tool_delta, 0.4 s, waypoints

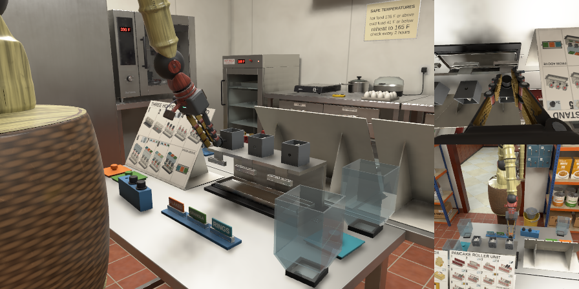R -20 244 1036, 39 84 37, -68 0 73, 24. Base. Camera 435, 0 24 97, 100 2 0

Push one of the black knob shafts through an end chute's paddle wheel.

R491500505500500500491 B500500500
